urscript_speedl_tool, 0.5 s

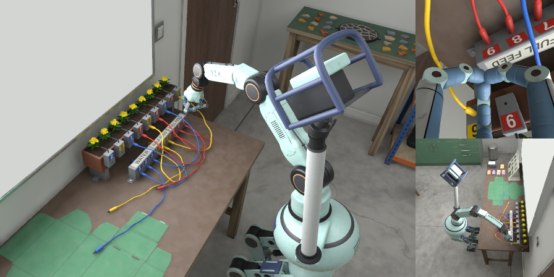R -6 1118 1485, -24 97 10, -96 -23 -14, 0, tips 0 -7 135, 8 3 131, -8 3 131. Base. Camera 1228, 5 65 75, 100 -8 0

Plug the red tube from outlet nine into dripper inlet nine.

speedl(in_tool([0.063, -0.068, 0.078, -0.21, -0.16, 0.12]), a=5)
rq_move(255)
set_thumb([0.000, -0.006, 0.003])
set_index([0.003, 0.001, 0.000])
set_middle([-0.003, 0.002, 0.001])
set_base([0.000, 0.000, 0.000])
